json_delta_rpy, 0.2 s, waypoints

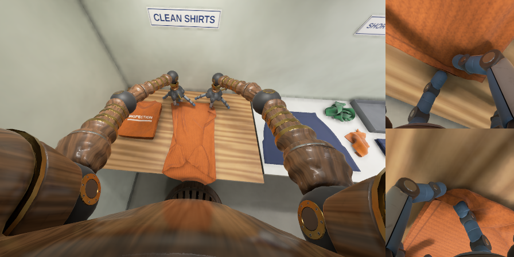R 860 -96 825, 7 3 -100, -97 23 -7, 24, tips 0 -21 179, 146 0 158, 0 22 179, -146 0 157. L 856 196 826, 7 -5 -100, -97 23 -8, 20, tips 0 19 178, 145 0 159, 0 -20 177, -141 0 162. Base. Head 5 60. Camera 107 7 1699, 49 4 -87, 9 -100 0

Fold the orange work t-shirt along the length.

{"right": {"position": {"x": 1.2, "y": 0.4, "z": 1.3}, "grip": 0.11, "index": {"index_x": -0.2, "index_y": 0.0, "index_z": 0.3}, "middle": {"middle_x": 0.0, "middle_y": -1.5, "middle_z": -0.2}, "ring": {"ring_x": 0.6, "ring_y": 0.0, "ring_z": 0.1}}, "left": {"position": {"x": 0.8, "y": 0.2, "z": 0.5}, "grip": 0.07, "thumb": {"thumb_x": 0.0, "thumb_y": 1.0, "thumb_z": 0.0}, "index": {"index_x": 1.0, "index_y": 0.0, "index_z": -1.0}, "middle": {"middle_x": 0.0, "middle_y": 0.0, "middle_z": 1.0}, "ring": {"ring_x": -4.0, "ring_y": 0.0, "ring_z": -4.0}}}
